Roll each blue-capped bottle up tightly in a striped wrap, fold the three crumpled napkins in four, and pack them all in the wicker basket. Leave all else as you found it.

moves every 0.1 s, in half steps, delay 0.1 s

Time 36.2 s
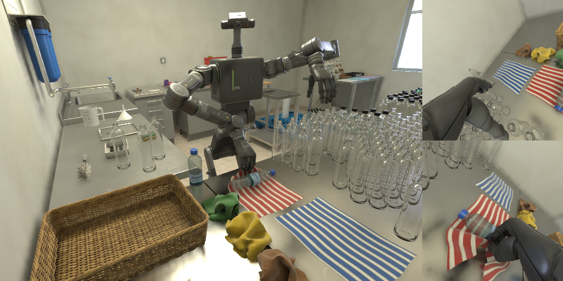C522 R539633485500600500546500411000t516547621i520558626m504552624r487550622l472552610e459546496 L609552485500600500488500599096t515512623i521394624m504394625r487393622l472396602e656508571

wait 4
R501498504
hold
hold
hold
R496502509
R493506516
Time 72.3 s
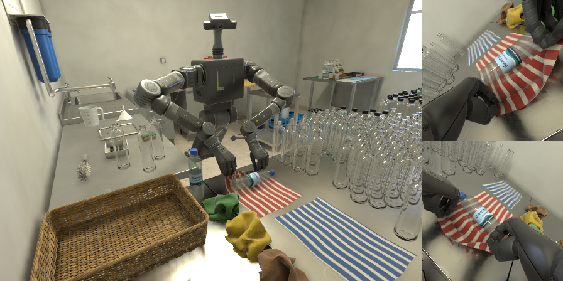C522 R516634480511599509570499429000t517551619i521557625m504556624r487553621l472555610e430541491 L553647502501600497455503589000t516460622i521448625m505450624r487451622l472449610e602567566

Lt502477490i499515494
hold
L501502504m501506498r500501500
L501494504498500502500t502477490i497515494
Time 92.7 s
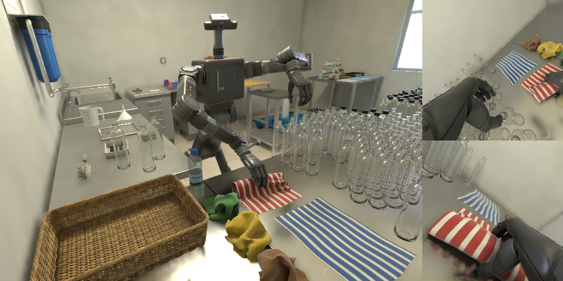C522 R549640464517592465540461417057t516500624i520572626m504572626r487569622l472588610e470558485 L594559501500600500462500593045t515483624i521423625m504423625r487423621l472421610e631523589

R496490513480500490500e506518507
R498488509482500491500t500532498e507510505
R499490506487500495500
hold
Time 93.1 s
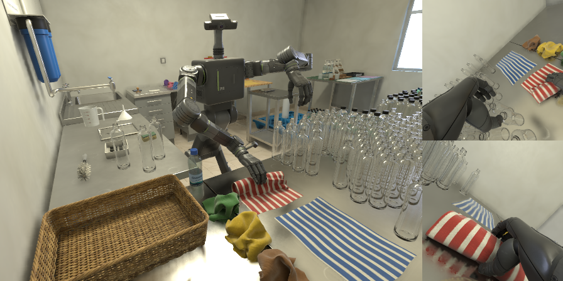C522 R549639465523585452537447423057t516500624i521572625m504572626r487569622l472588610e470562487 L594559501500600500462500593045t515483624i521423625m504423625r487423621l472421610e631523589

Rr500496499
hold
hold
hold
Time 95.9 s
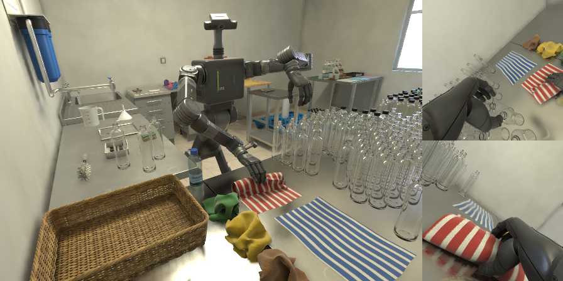C522 R549639465523584451536446424057t516499624i521570625m504570625r487568621l472588610e470563487 L594559502500600500462500593045t515483624i521423625m504423625r487423621l472421610e631523589

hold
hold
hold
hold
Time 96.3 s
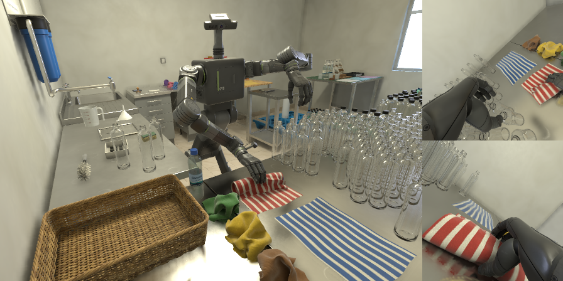C522 R549639465523584451536446424057t516499624i521570625m504570625r487568621l472588610e470563487 L594559501500600500462500593045t515483624i521423625m504423625r487423621l472421610e631523589

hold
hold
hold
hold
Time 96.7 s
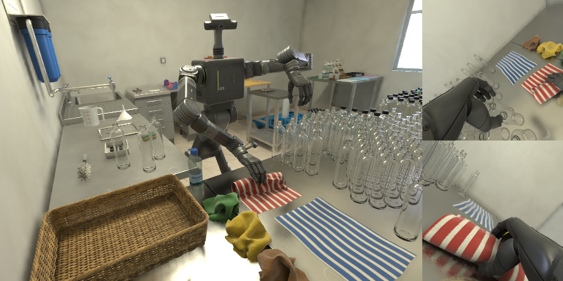C522 R549639465523584451536446424057t516499624i521571625m504570625r487568621l472588610e470563487 L594559502500600500462500593045t515483624i521423625m504423625r487423621l472421610e631523589

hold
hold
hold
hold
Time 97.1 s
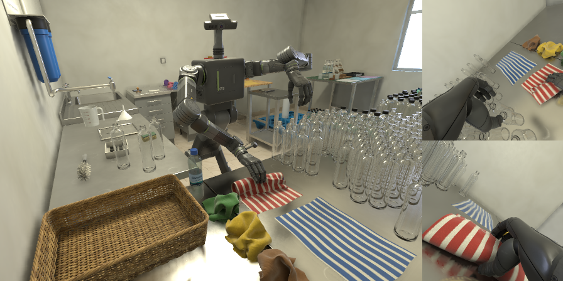C522 R549639465523584451536446424056t516499624i521571625m504570625r487568621l472588610e470563487 L594559502500600500462500593045t515483624i521423625m504423625r487423621l472421610e631523589

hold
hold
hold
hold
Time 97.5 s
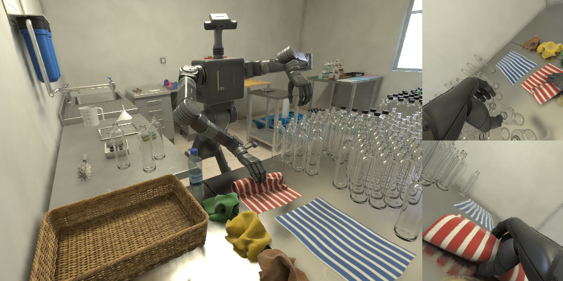C522 R549639465523584451537446424057t516499624i521571625m504570625r487568621l472588610e470563487 L594559502500600500462500593045t515483624i521423625m504423625r487423621l472421610e631523589

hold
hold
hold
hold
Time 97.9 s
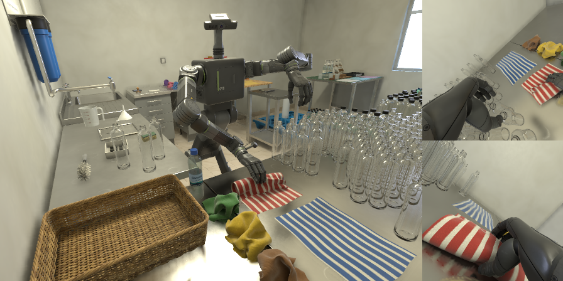C522 R549639465523584451536446424057t516499624i521571625m504570625r487568621l472588610e470563487 L594559502500600500462500593045t515483624i521423625m504423625r487423621l472421610e631523589

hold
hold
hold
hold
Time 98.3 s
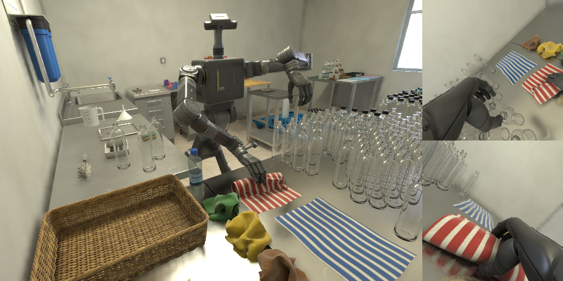C522 R549639465523584451537446424057t516499624i521571625m504570625r487568621l472588610e470563487 L594559502500600500462500593045t515483624i521423625m504423625r487423621l472421610e631523589

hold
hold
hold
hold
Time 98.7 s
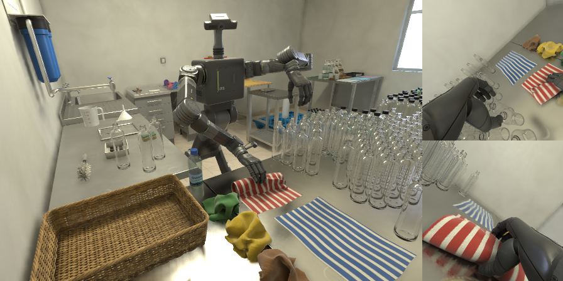C522 R549639465523584451537446424057t516499624i521571625m504570625r487568621l472588610e470563487 L594559502500600500462500593045t515483624i521423625m504423625r487423621l472421610e631523589

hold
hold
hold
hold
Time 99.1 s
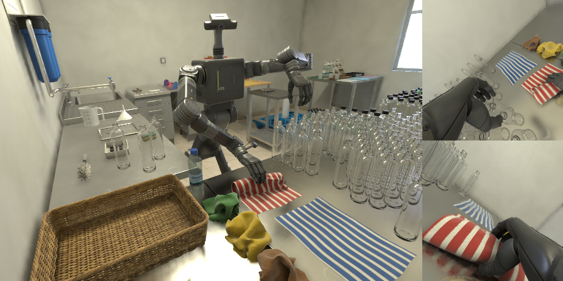C522 R549639465523584451537446424057t516499624i521571625m504570625r487568621l472588610e470563487 L594559502500600500462500593045t515483624i521423625m504423625r487423621l472421610e631523589

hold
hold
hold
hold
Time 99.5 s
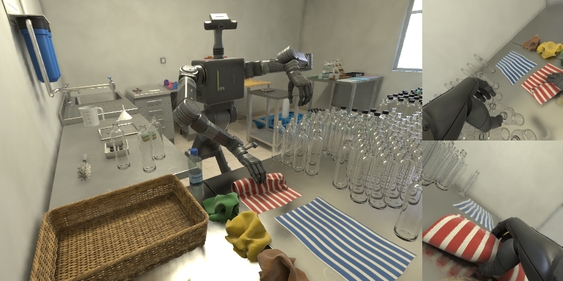C522 R549639465523584451536446424057t516499624i521571625m504571625r487568621l472588610e470563487 L594559501500600500462500593045t515483624i521423625m504423625r487423621l472421610e631523589

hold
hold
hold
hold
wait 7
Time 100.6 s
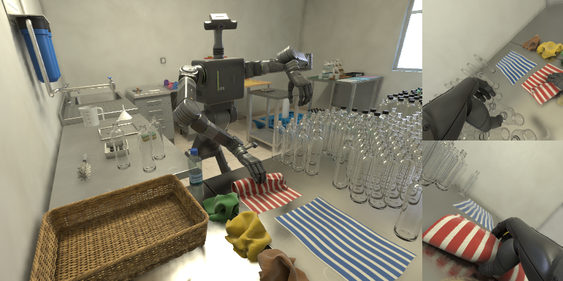C522 R549639465523584451536446424056t516499624i521571625m504571625r487568621l472588610e470563487 L594559502500600500462500593045t515483624i521423625m504423625r487423621l472421610e631523589

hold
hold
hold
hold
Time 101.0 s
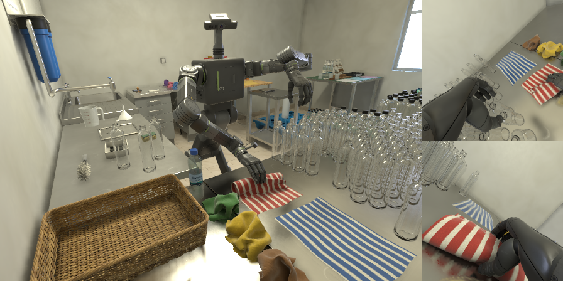C522 R549639465523584451536446424056t516499624i521571625m504571625r487568621l472588610e470563487 L594559502500600500462500593045t515483624i521423625m504423625r487423621l472421610e631523589

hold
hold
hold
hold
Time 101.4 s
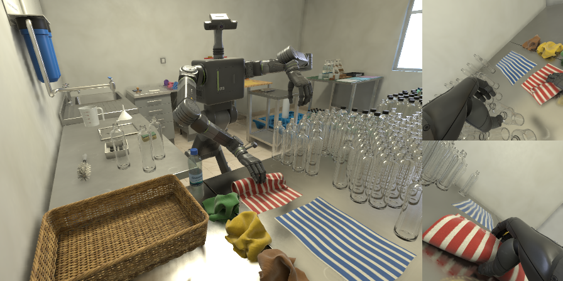C522 R549639465523584451536446424056t516499624i521571625m504571625r487568621l472588610e470563487 L594559502500600500462500593045t515483624i521423625m504423625r487423621l472421610e631523589

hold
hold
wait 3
R500492502502498502500
R500488502507496503500
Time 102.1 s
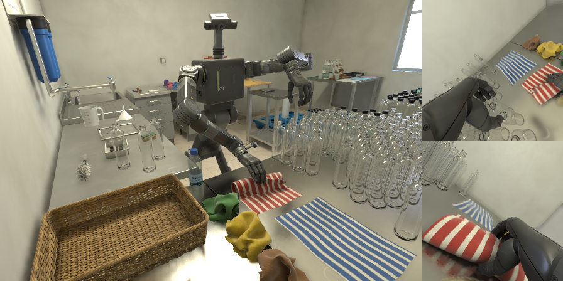C522 R549639465523584451536446424056t516500624i521571625m504571625r487568621l472588610e470563487 L594559502500600500462500593045t515483624i521423625m504423625r487423621l472421610e631523589

R500480502511492506500
R500476502516490507500
R500478500518488511500
R500486502523490514500t500526496i500487497m500492498r500498500
